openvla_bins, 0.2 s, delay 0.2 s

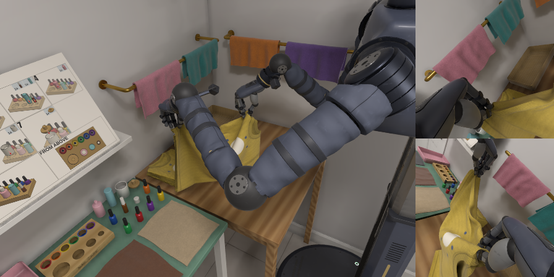R 137 -91 1087, 0 81 59, -99 -8 10, 0, tips 16 33 123, 21 47 125, 4 44 124, -13 47 121, -28 49 109. L -100 -52 990, -1 69 72, 47 64 -61, 0, tips 15 -39 124, 22 -50 126, 4 -48 125, -12 -47 122, -27 -49 110. Base. Camera 858, -8 -81 -58

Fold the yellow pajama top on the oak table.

124 114 128 131 130 131 0 128 128 128 128 128 128 128 128 128 128 128 128 128 128 128 126 120 124 130 120 126 0 128 128 128 128 128 128 128 128 128 128 128 128 128 128 128 128 128 128
